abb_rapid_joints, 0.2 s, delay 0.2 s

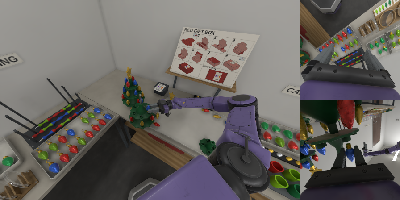R joints 84 72 61 94 36 -68 -110, 498 -230 185, 25 97 -3, -97 26 2, 28. L joints 168 44 16 89 -10 -110 34, 475 401 424, 0 0 -100, 21 98 0, 94. Torso joints 752. Base. Head -28 46. Camera 121 -38 709, 61 -33 -72, -47 -88 0
T_ROB_R: MoveAbsJ [84.3,72.3,60.9,93.9,36.2,-68.1,-110.4], vmax, fine, tool0;
T_ROB_R: g_MoveTo 28.0;
T_ROB_L: MoveAbsJ [167.8,44.1,16.2,88.5,-9.6,-110.1,34.1], vmax, fine, tool0;
T_ROB_L: g_MoveTo 94.0;
Set_torso [752.2];
Set_base [0.0,0.0,0.0];
Set_head [-27.9,46.0];

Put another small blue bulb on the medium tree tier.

T_ROB_R: MoveAbsJ [83.1,71.8,60.9,92.5,37.6,-69.8,-111.1], vmax, fine, tool0;
T_ROB_R: g_MoveTo 23.1;
Set_head [-27.9,45.8];
